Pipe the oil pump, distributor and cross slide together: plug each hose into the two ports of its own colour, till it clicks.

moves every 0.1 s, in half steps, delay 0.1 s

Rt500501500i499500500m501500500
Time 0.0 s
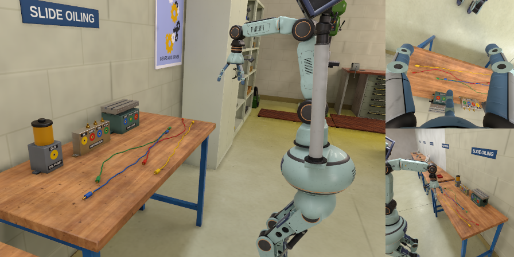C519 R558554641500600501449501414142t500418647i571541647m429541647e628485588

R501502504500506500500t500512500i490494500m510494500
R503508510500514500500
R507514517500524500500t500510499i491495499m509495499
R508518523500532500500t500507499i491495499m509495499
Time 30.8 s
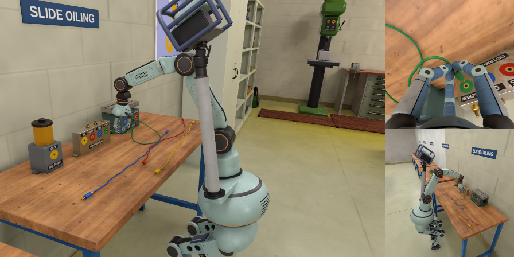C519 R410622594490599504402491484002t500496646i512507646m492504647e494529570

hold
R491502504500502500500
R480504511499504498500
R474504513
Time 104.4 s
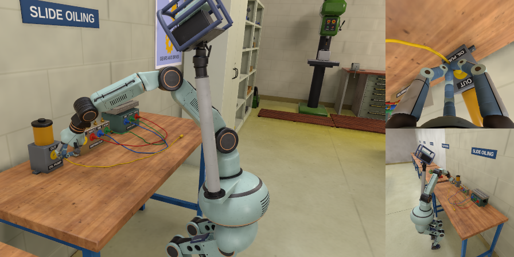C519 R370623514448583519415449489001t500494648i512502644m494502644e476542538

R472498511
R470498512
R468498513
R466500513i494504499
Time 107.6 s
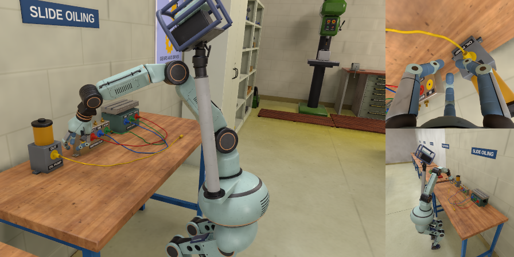C519 R380614522459589518409458499027t500479647i519511647m482511647e482536543

R571496574494526493500
R569496575496526493500
R569498575496526491500
R572498576496526491500
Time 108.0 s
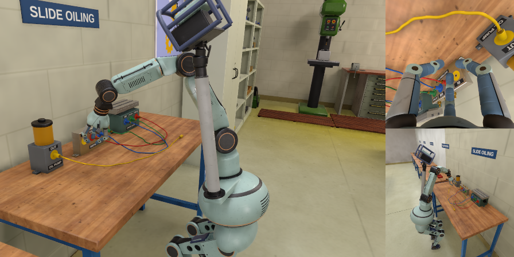C519 R396613538467592521409463518027t500479647i519511647m482511647e493528551

R572498576494526493500
R569498575496524493500
R569500573496524493500
R569502575496522493500
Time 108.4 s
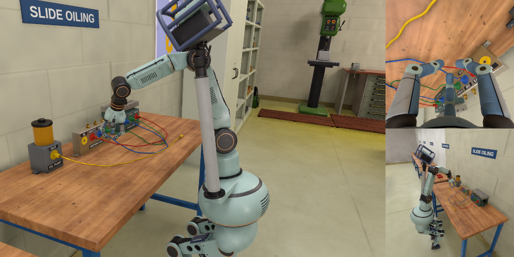C519 R411612554475594523412468536027t500479647i519511647m482511647e505523558

R571504574496522493500
R571504574496522493500
R569506573496520493500
R569506573494522493500
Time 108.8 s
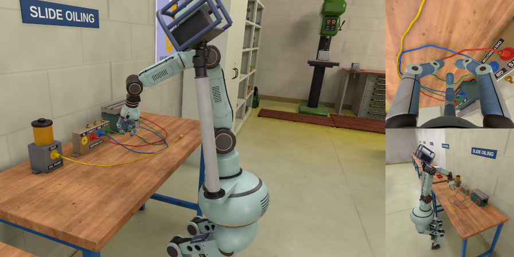C519 R427613571483596522418474551027t500479647i519511647m482511647e516519562

R567506573493526496500
R567508575493528496500
R569510575493528496500
R569510575491530498500
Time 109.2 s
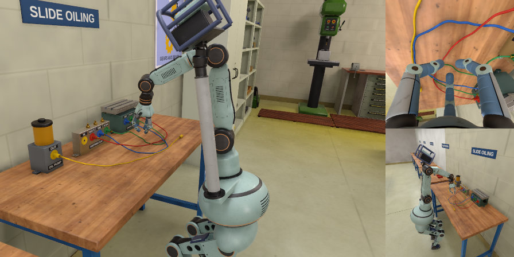C519 R443615587490598519429480568027t500479647i519511647m482511647e526518561

R569510575491530498500
R569510575493528496500
R569512575493526496500
R569512575493526498500
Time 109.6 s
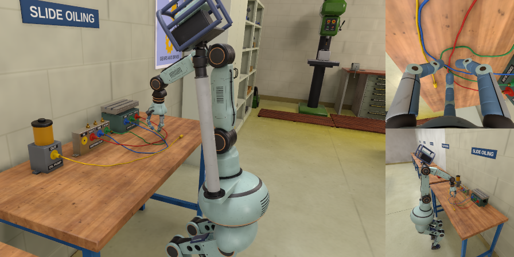C519 R458617603495599514445486582027t500479647i519511647m482511647e530517558

R572514576493526498500
R569514575493526496500
R570514577493526496500
R565514574493524498500
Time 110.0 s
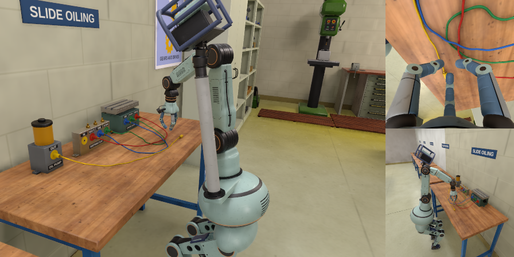C519 R474620620498600508462492592027t500479647i519511647m482511647e527517557

R556512562495520497500
R544508548495516497500
R524504527
hold
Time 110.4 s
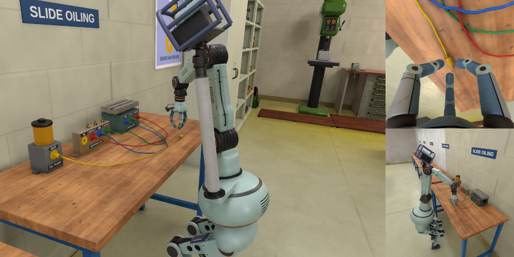C519 R485623632500600503475497597027t500479647i519511647m482511647e522518562

R500500500
hold
R499504498502502499500
R502522493500508500500
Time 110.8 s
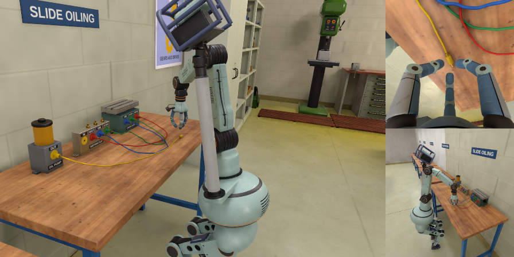C519 R486623632501600503475497597027t500479647i519511647m482511647e522518563

R507540486500514500500
R508558483500516500500
R507564486500516500500
R504554491500510500500
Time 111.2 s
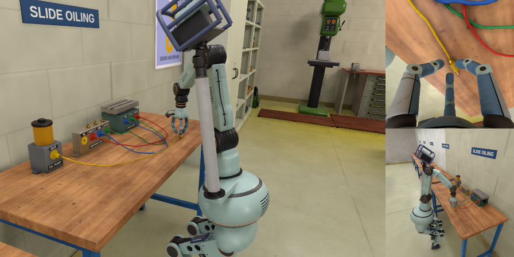C519 R487633629501600503485497599027t500479647i519511647m482511647e521519564

R501538496
R500518500
hold
hold
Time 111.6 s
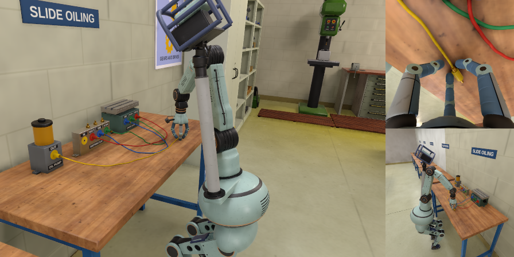C519 R487639628501600503488497599027t500479646i518511646m482511647e518520568

R500508500t500504501i496497500m505497500
R498508501
Ri496497500m505497500
R497510505t500505500i496497500m505497500
R497512505t500505500i495498500m503498500
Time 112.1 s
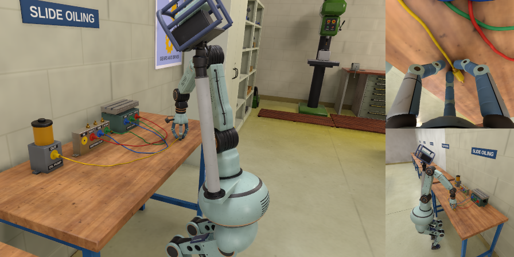C519 R487639628501600503488497599019t500482647i515509647m486508647e518520568

Rt500505500i499500500m501500499
Rt500505500
Rt500505500
R499512502t500504500
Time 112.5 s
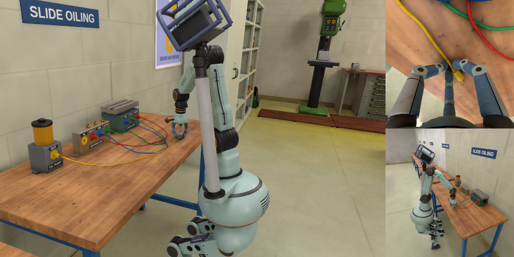C519 R487639628501600503488497599014t500488646i514507647m485507647e518520568

Rt500504500m501501500
Rt500504500
hold
Rt500504500
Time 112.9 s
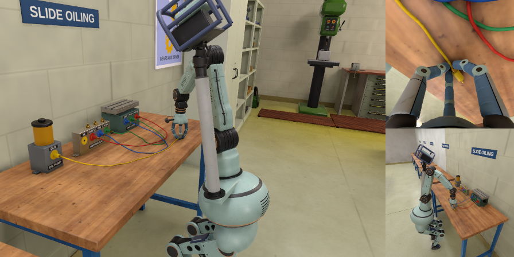C519 R487639628501600503488497599011t500492646i514507646m485507647e518520568

Rt500504500
Rt500504500
Rt500505500
Rt500505500
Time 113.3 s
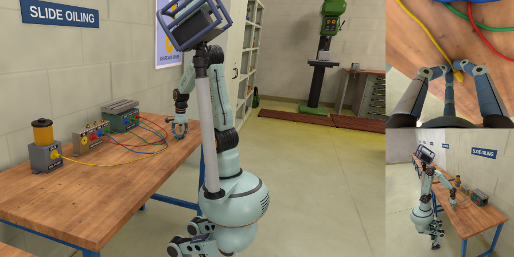C519 R487639628501600503488497599010t500495647i514508647m485508647e518520568

Rt500506496i491494495m510495495
R499510504t500513491i481488489m519489489
R499486502t500518487i475484483m525486483
R494458500m520489486
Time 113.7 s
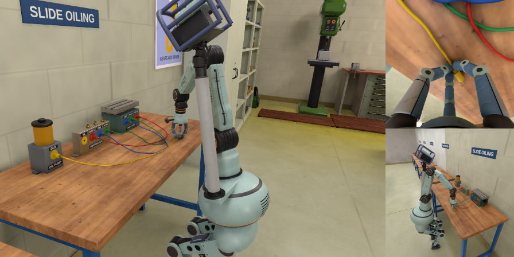C519 R486639628501600503488497599003t500498646i512508646m490504644e518520568

R479440489502490499500m517493489
R464442481502478499500
R450454474500470500500
R438468469500466500500
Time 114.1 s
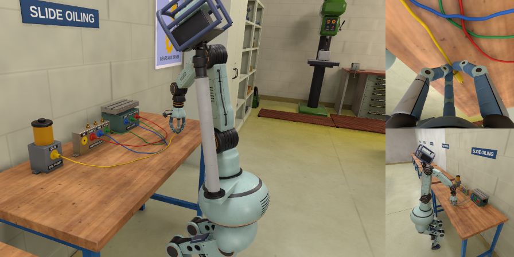C519 R482628626501600504481496598000t500498646i511508646m493502643e522518562

R433474466502464499500
R433478466502462499500
R433478464501462502500
R432480462501464502500
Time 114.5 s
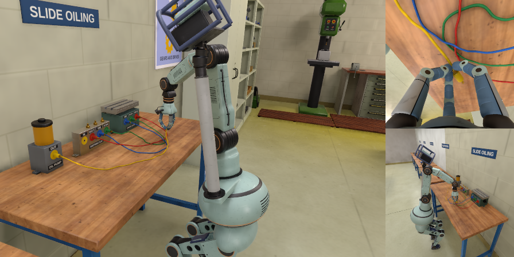C519 R468622619500600506455495589000t500498646i511508646m493502643e523518562

R434482460501464502500
R433484456500462500500m517493489
R433484449500464500500
R432486445501464502500
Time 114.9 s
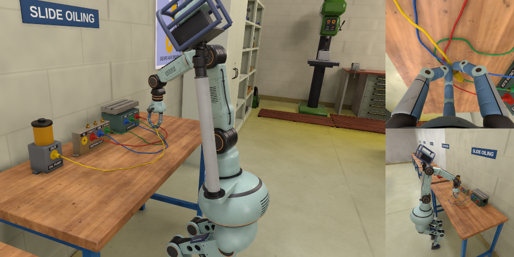C519 R453618610499600506432494573000t500498646i511508646m493502643e520519563

R433490441501464502500
R433492435501462502500
R435494432501462502500
R434496428501464502500
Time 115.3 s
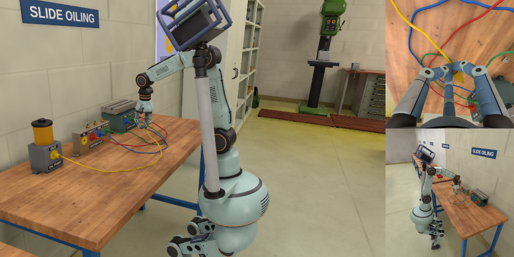C519 R438615597497600507415493552000t500498646i511508646m493502643e516520564

R432500423501464502500
R434500420499464502500t500516490i479487486m515494490
R435502418499464502500t500518489i477486485m517493489
R435504418501464502500i477486484
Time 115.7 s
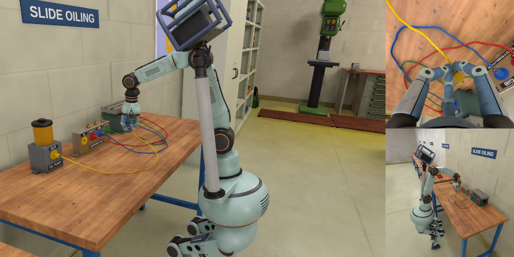C519 R423615581494600506404493526000t500498646i511508646m492501643e508522564

R434504416501464502500
R434504416499464502500t500515490i480487487m514494491
R432510423499464502500t500517489i478486485m516493489
R434516439499468502500t500518488i477485484m518493488
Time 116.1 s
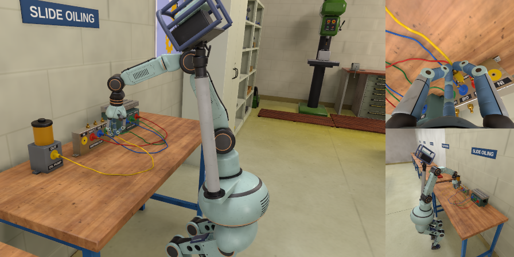C519 R409616562492600505400492499000t500498646i511508646m492501643e497526561

R439526466499480502500
R450532490
R472524503501500502500t500515490i480487487m515494491
Rt500512492i484489490m511496494
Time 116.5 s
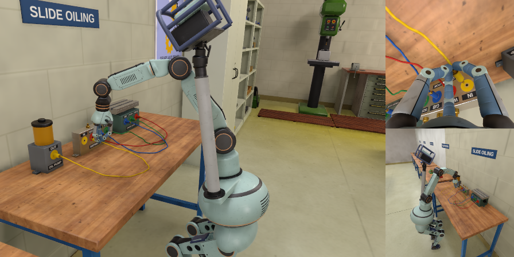C519 R395622554491599503402491484000t500498646i511508646m492501643e484534558

Rm512496494
hold
hold
R491502504499500498500
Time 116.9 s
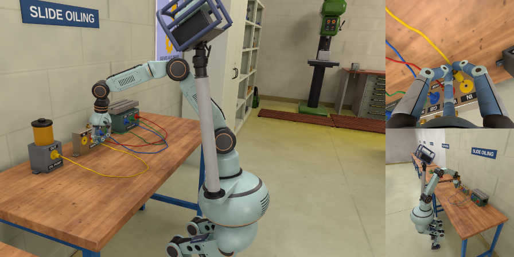C519 R395622554490599504402491484000t500497646i511508646m492501643e484534558

R482502509497498497500t500508496i489493495m505500498
R476500510497498497500t500510494i487491492m508499496
R477500508499498496500t500511494i486491492m510498495
R481500507
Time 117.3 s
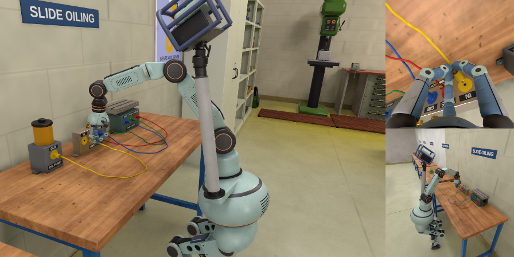C519 R392622555492600502402492483000t500497646i512508646m493501643e481536559

R487504505499500498500t500512493i485491491m510497495
R491504504i485490491
R493506504t500513492i483489490m511496494
R495506503i483489489m512496493
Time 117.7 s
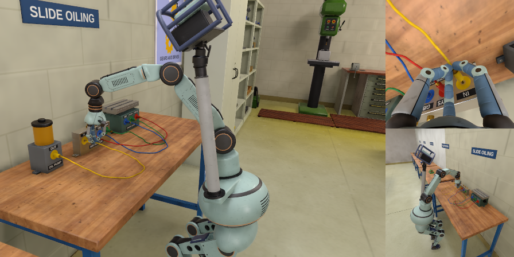C519 R389623557494600502402494483000t500498646i511508646m493501643e477539559

R493504504i482489489
R493500504t500514491m513495492
R490496503t500515490i481488487m514495491
Rt500517489i478487485m516494490
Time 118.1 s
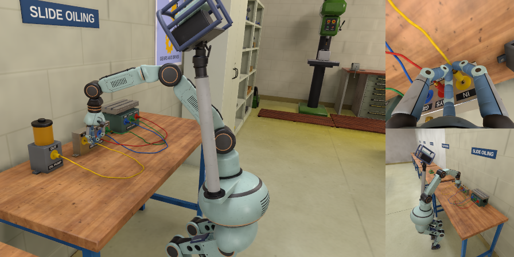C519 R388623557494600502402494483000t500497646i511507646m493501643e476540559

Rt500519488i477486484m517493489
hold
hold
R509500496
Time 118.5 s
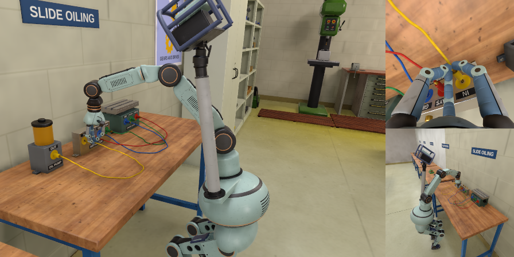C519 R387623557494600502402494483000t500497646i511507646m494500643e476541559

R526498489
R536494486t500517490i480488486m515495491
R536490486t500514492i483490490m511497494
R520492491t500511494i486492492m509498496
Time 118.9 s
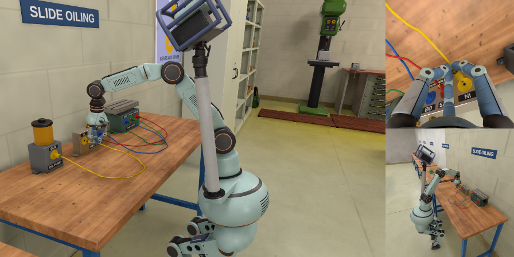C519 R392623556493600502402494483000t500497646i511507646m493501643e480537559

R507498496t500509495i489493494m507499498
Rt500511494i486491492m508498496
Rm509498495
R498500501t500512493i485491491m510497495
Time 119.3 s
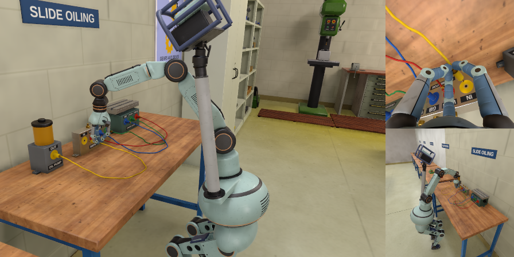C519 R394622554493600502402494483000t500497647i512507647m492502644e482535559

R490500503i485490491
R483502507501502502500t500513492i484490490m511496494
R479502508
R479500508501502502500i483489490
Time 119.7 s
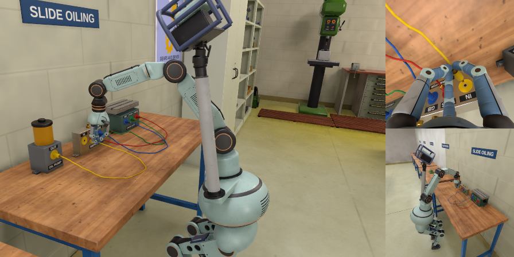C519 R393622555493600502402493483000t500497647i511508647m493501643e481536559

R485502506t500514492i483489489m512496493
R489504505i482489489
R491504504t500515491m514495492
R493506504i481488488
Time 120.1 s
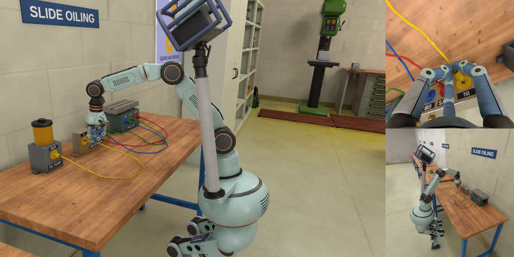C519 R389622556492600502402493484000t500498647i511508647m493502643e478538559

R493506504m514495492
R493504504t500516490i481488487m514494491
R493500504i480487487m515494491
R490496503t500515491i481488488m513495492
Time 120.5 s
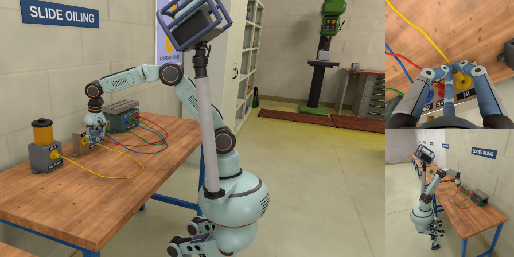C519 R388624557492600502402493484000t500498647i511508647m493501643e477540559

Rt500517489i479487486m515494490
Rt500519488i477486484m517493489
Rt500520487i476486483m518493488
hold
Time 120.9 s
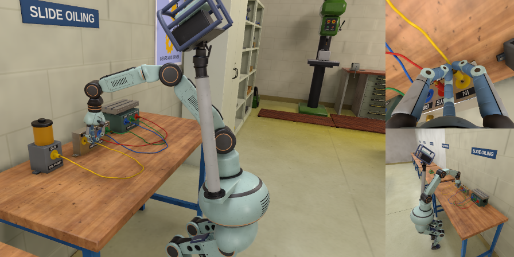C519 R387623557493600502402493484000t500497647i511507647m493501643e476540559

R496500501
R509500496
R524498490
R535494485t500518489i479487485m515494490
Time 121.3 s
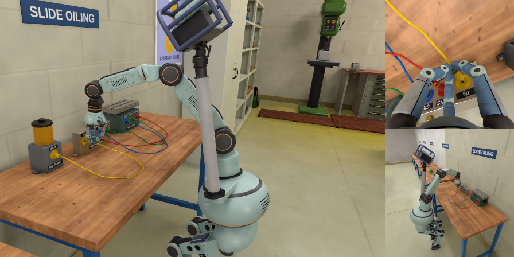C519 R388623557492600502402493484000t500497647i511507647m493501643e477539559

R537492484t500512493i486491491m509498495
R522494490t500510494i488493493m507499497
R507498496
Rt500511494i487492493m508498497
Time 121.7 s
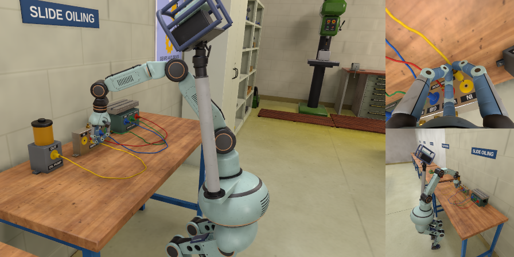C519 R394622554492600503402492484000t500497647i511507647m493502643e483535558

Ri486491492m509497496
R498500501t500512493i485491491m510497495
R491500504500502500500t500512493
R482500509
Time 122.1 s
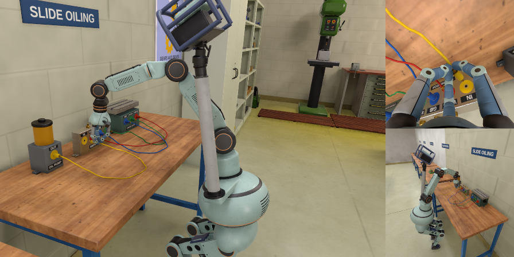C519 R394622554492600502402493484000t500497647i511507647m493502644e483535558

R475500509t500513492i484490490m511496494
R477500508501502502500t500513492m511496494
R483502507i483489490
R489504507t500514491i483489489m512496493
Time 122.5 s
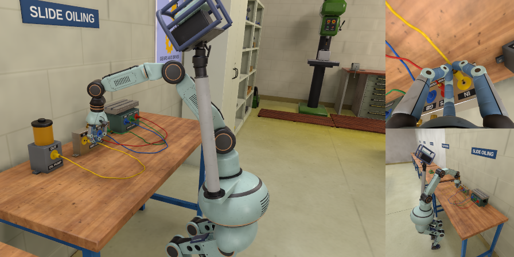C519 R390622556492600503401492486000t500497647i511507647m493502644e479537559

R491504506m513495492
R491504504t500515491i482489488
R493506504i481488488m513495492
R495506503
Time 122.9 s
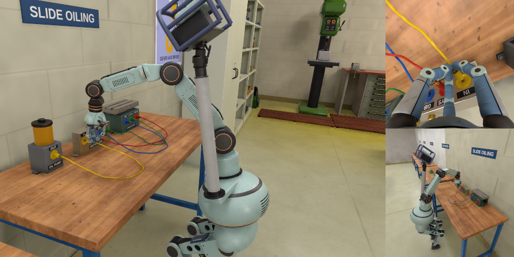C519 R388623557491600503401492486000t500497647i511507647m493502643e477539559

R493502504t500516490i481488487m514494491
R490496503i480488487
Rt500518489i478487485m516493490
Rt500520487i476486483m518492488
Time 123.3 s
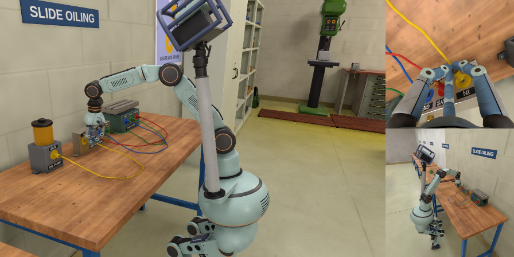C519 R387623558492600503401492486000t500497647i511507647m493501643e476540559

hold
hold
R496500501505500513500t500525482i470482476m524489482
R498500501511500526500t500526481i469482474m525488480
R500500500511500532500i469481474
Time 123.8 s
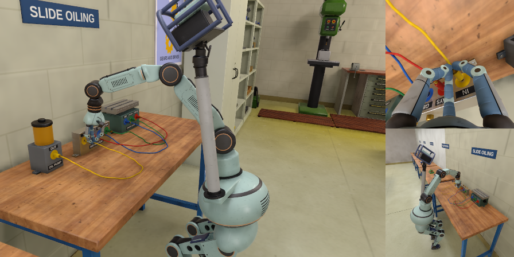C519 R386623558485599505402486485000t500498647i511507646m494501643e480537559

R498500501511500532500m525489480
R496500501511500534500
R496500501511500534500
R494500502511502534500
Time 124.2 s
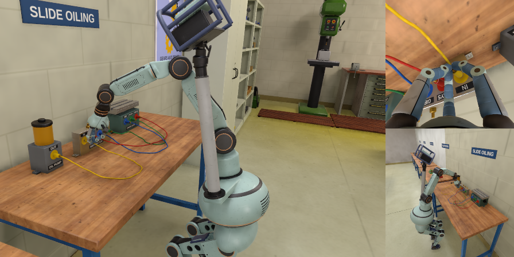C519 R386623558465593512407467484000t500497647i511507646m493501643e488532558

R490500501511500532500
R484498502508500521500t500524484i473484479m522491485
R477496506502500508500t500520487i477487484m518494489
R469496508t500517490i482490488m513497493
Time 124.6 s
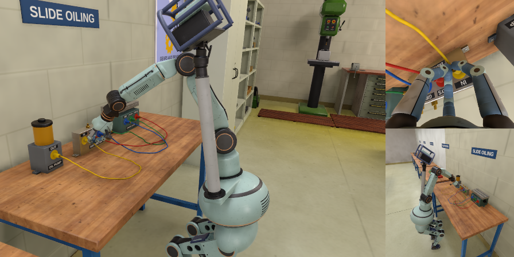C519 R386623558448583519415451481000t500496647i511505647m493500643e493528558

R466496511t500517491i483492489m512498494
R466494513t500513493i488496493m507501497
R462494514t500511495i491500496m503503500
Rt500514494i488502496m502502500
